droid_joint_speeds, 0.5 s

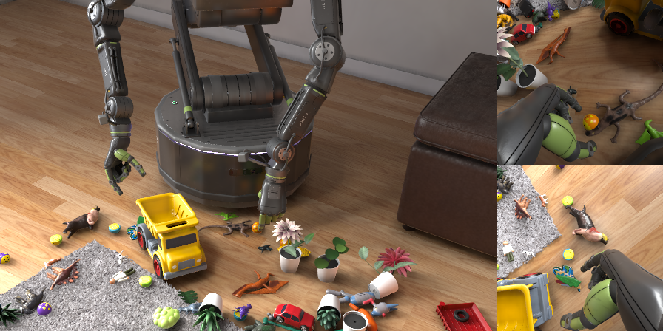R joints -40 31 -8 86 4 -18 146, 188 -355 133, 63 48 -61, -10 -73 -67, 55, tips 15 -1 124, 15 94 126, 6 44 74, -10 40 66, -22 40 59. L joints 38 1 -118 39 41 -22 77, 331 9 56, -38 -8 -92, -91 20 36, 36, tips 16 -11 125, 15 -82 126, 6 -43 74, -10 -40 66, -21 -39 59. Torso joints 9. Camera 1688 -386 1119, -82 21 -53, 23 97 3

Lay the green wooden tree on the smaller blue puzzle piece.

[-0.27, 0.10, 0.15, 0.38, 0.06, -0.14, 0.01, 0.43, 0.000, 0.000, 0.000, 0.000, 0.000, 0.000, 0.000, 0.000, 0.000, 0.000, 0.000, 0.000, 0.000, 0.000, 0.000, 0.17, 0.47, 0.18, 0.87, -0.63, -0.33, 0.37, 0.62, 0.000, 0.000, 0.000, 0.000, 0.000, 0.000, 0.000, 0.000, 0.000, 0.000, 0.000, 0.000, 0.000, 0.000, 0.000, 0.000]
